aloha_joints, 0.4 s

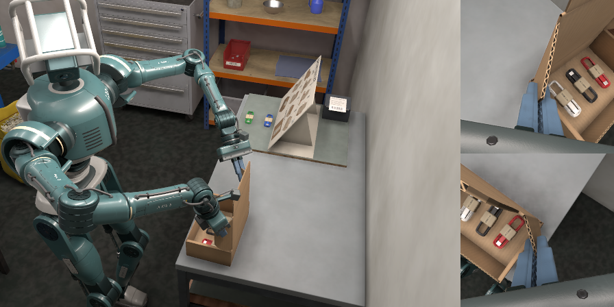R joints 102 37 -112 89 100 -55 1, 564 -138 179, 25 26 -93, 75 -66 1, 2. L joints 87 52 -104 102 79 -29 7, 553 137 151, 48 -52 -70, -75 -66 -2, 2. Torso joints 478. Base. Camera 798 -960 1174, -20 75 -63, 96 28 3
[1.523, 0.899, -1.815, 1.782, 1.372, -0.514, 0.118, 0.02, 1.789, 0.638, -1.954, 1.546, 1.738, -0.959, 0.013, 0.02, 0.478, 0.000, 0.000, 0.000]

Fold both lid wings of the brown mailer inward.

[1.412, 0.868, -1.723, 1.946, 0.740, -0.739, 0.884, 0.00, 1.851, 0.607, -2.038, 1.654, 1.572, -0.920, 0.520, 0.00, 0.480, 0.000, 0.000, 0.000]
